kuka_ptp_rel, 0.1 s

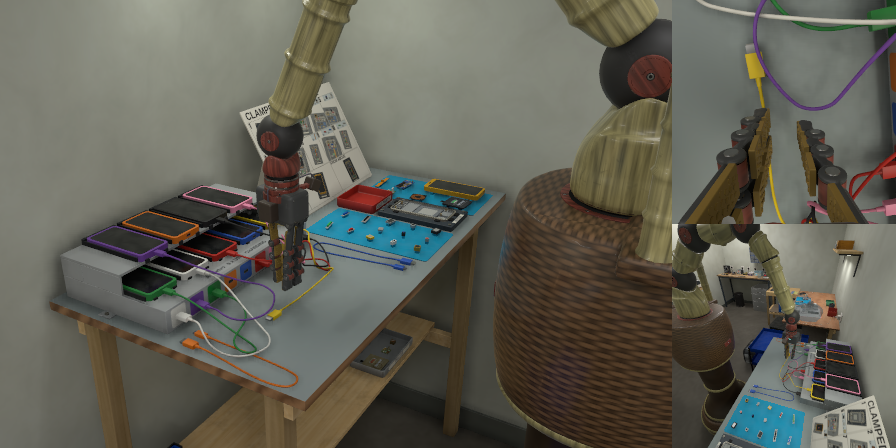R joints -6 41 30 87 -1 23 -73, 602 64 58, 0 -1 -100, 98 -18 0, 23. Torso joints 417. Base. Camera -38 994 662, 45 -80 -40, -87 -50 1

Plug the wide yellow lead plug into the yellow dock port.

PTP_REL {A1 -0.23, A2 0.47, A3 0.44, A4 0.01, A5 -0.16, A6 -0.98, A7 -0.29}
